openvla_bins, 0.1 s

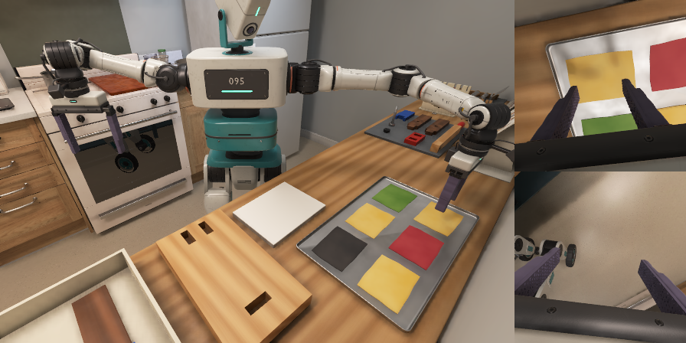R -477 -69 788, 1 84 55, -100 0 2, 128. L 552 86 767, 1 84 54, -77 35 -53, 70. Base. Camera 565, -1 -84 -55

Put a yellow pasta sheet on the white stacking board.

128 128 128 128 128 128 255 128 135 132 128 128 128 140 128 128 128
